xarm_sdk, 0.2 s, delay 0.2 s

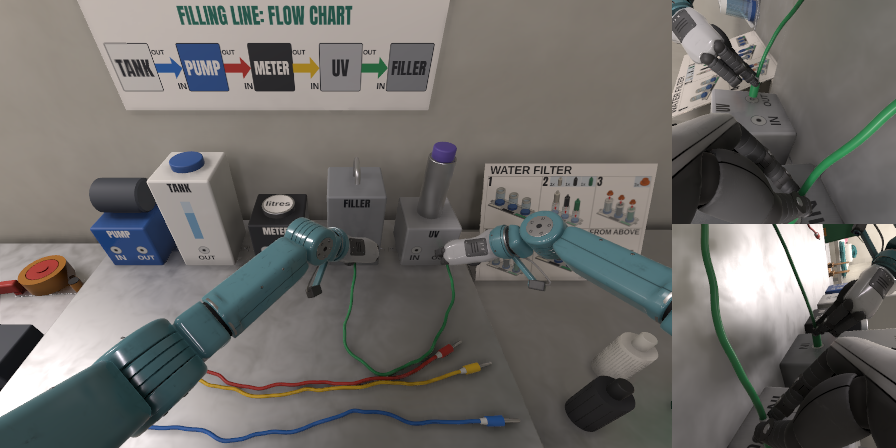R 617 -259 71, 58 3 -81, -4 100 0, 0, tips 20 35 125, 17 53 126, 6 44 69. L 623 -45 70, 59 8 -81, -13 99 0, 0, tips 19 -37 125, 17 -55 126, 7 -45 63. Base. Head 0 41. Camera 130 0 600, 76 0 -65, 0 -100 0
right.set_servo_cartesian([617.0, -258.9, 70.7, 179.8, 35.5, -177.6])
right.set_gripper_position(0)
right.move_thumb(20.0, 35.1, 125.2)
right.move_index(17.0, 52.5, 125.9)
right.move_middle(6.4, 43.8, 68.7)
left.set_servo_cartesian([623.0, -45.4, 70.2, 179.7, 36.3, -172.7])
left.set_gripper_position(0)
left.move_thumb(19.1, -37.5, 125.5)
left.move_index(17.0, -54.9, 125.6)
left.move_middle(6.6, -45.2, 63.1)
base.move(0.0, 0.0, 0.0)
head.move(0.0, 41.0)

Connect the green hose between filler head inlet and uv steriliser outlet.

right.set_servo_cartesian([635.0, -260.7, 70.9, 179.9, 36.6, -178.1])
right.set_gripper_position(5)
right.move_thumb(15.4, 45.2, 122.3)
right.move_index(17.8, 43.6, 122.8)
right.move_middle(6.4, 43.9, 68.9)
left.set_servo_cartesian([636.7, -39.3, 67.5, 179.5, 36.6, -172.3])
left.move_thumb(18.1, -63.1, 114.6)
left.move_index(20.1, -33.4, 115.9)
left.move_middle(6.6, -45.2, 63.0)
base.move(0.1, 0.0, 0.0)
